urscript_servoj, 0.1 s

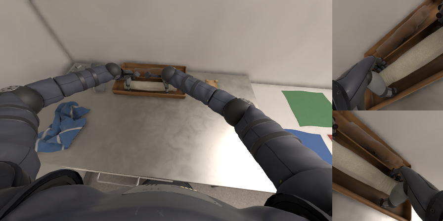R joints 61 0 -75 58 25 -67 63, 656 50 886, 0 -1 -100, 100 0 0, 72, tips 15 5 124, 21 89 125, 4 95 124, -13 89 122, -27 88 110. L joints 66 45 -86 79 47 -47 50, 654 274 885, -1 0 -100, -100 0 1, 68, tips 15 -5 124, 21 -88 125, 4 -88 125, -12 -89 122, -27 -87 110. Torso joints 769. Base. Head 6 57. Camera 119 7 1467, 54 5 -84, 10 -100 0
servoj([1.0590, 0.0034, -1.3050, 1.0119, 0.4341, -1.1628, 1.0924]) # right
rq_move(65) # right
set_thumb([0.015, 0.005, 0.124]) # right
set_index([0.021, 0.089, 0.125]) # right
set_middle([0.004, 0.095, 0.124]) # right
set_ring([-0.013, 0.089, 0.122]) # right
set_little([-0.027, 0.088, 0.110]) # right
servoj([1.1476, 0.7845, -1.4927, 1.3756, 0.8195, -0.8164, 0.8746]) # left
rq_move(74) # left
set_thumb([0.015, -0.005, 0.124]) # left
set_index([0.021, -0.088, 0.125]) # left
set_middle([0.004, -0.088, 0.125]) # left
set_ring([-0.012, -0.089, 0.122]) # left
set_little([-0.027, -0.087, 0.110]) # left
set_torso([0.769])
set_base([0.000, 0.000, 0.0000])
set_head([0.0984, 0.9997])

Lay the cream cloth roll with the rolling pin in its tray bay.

servoj([1.0566, 0.0077, -1.3055, 1.0214, 0.4332, -1.1680, 1.0952]) # right
rq_move(68) # right
set_middle([0.004, 0.093, 0.125]) # right
set_little([-0.028, 0.091, 0.109]) # right
servoj([1.1545, 0.7909, -1.5065, 1.3867, 0.8184, -0.8142, 0.8871]) # left
set_index([0.021, -0.089, 0.125]) # left
set_little([-0.027, -0.090, 0.109]) # left
set_base([0.000, 0.000, -0.0002])
set_head([0.0983, 0.9985])
